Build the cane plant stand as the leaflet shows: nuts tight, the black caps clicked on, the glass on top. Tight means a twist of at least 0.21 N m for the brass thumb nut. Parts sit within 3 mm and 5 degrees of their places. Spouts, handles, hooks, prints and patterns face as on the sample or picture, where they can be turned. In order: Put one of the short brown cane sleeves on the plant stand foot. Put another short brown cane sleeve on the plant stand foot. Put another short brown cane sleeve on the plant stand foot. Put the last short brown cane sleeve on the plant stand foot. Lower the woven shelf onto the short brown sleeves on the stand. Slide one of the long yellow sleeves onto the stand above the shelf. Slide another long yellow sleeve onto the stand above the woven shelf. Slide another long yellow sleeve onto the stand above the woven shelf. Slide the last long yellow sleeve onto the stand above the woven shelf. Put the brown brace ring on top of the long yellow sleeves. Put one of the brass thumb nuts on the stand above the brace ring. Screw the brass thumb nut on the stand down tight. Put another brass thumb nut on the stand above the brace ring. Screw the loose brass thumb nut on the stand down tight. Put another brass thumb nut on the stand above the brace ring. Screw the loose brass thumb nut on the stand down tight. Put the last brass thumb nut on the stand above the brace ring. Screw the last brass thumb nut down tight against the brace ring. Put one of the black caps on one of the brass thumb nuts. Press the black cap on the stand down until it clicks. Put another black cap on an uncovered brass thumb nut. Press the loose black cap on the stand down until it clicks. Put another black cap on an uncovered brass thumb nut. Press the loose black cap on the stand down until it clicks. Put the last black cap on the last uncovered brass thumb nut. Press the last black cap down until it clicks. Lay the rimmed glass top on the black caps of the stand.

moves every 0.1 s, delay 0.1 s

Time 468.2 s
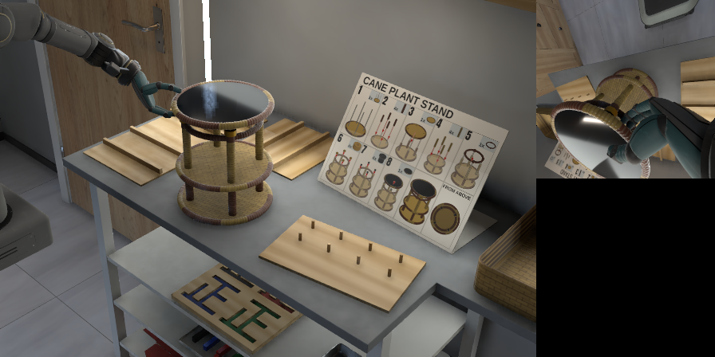C532 R449680628598500482500600499037t512514604i518564605m503564606e365616582

R477500504m500499499
R472500505
R467500506
R463500507
R461500507
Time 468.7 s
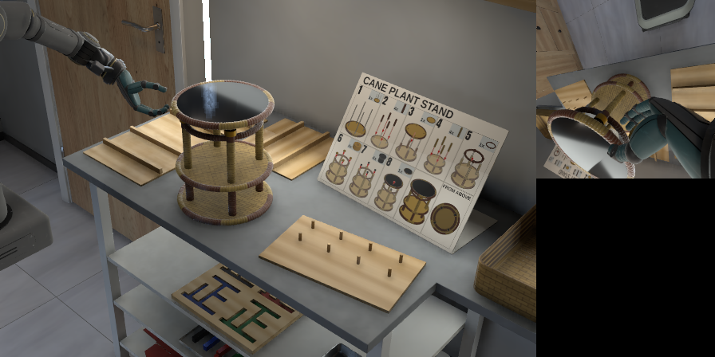C532 R438680630598499482500600499035t513515604i518563605m503563605e362615581

R462500507
R464500506
R470500505
R476500504
hold
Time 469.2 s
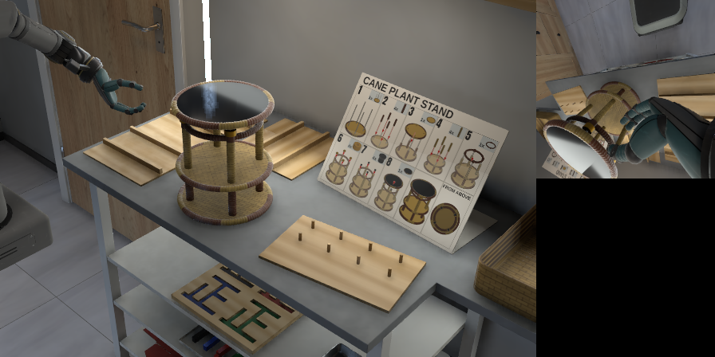C532 R426680632598499482500600499035t513515604i518563605m503563605e359614580

R493500502
hold
hold
hold
hold
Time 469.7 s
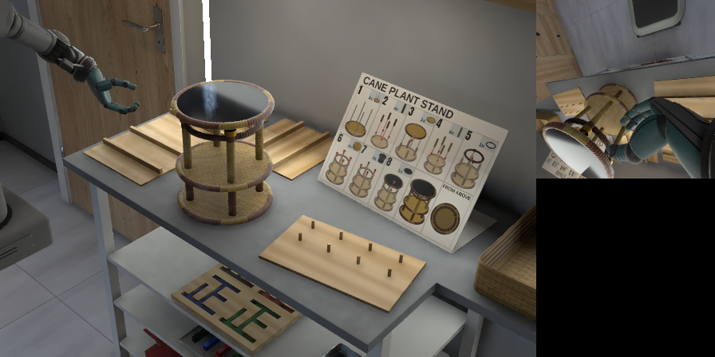C532 R423680633598500481500600499035t513515604i518563605m503563605e358614580

hold
hold
hold
hold
hold
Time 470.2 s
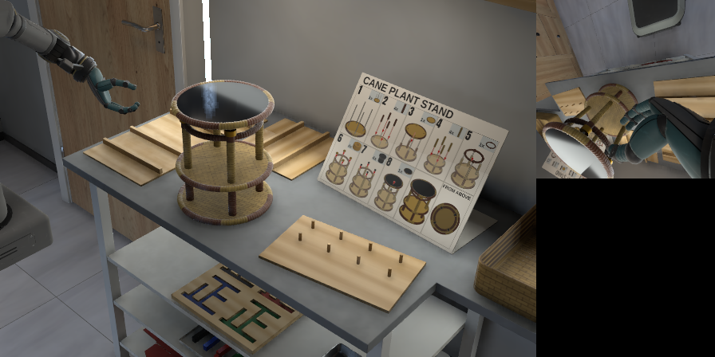C532 R423680633598500481500600499035t513515604i518563605m503563605e358614580

hold
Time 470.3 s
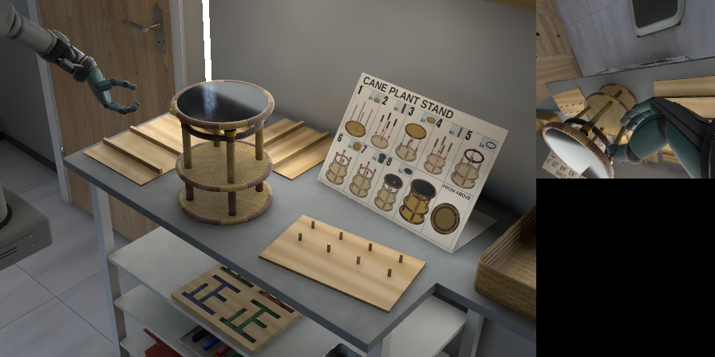C532 R423680633598500481500600499035t513515604i518563605m503563605e358614580

hold
R501500500
done
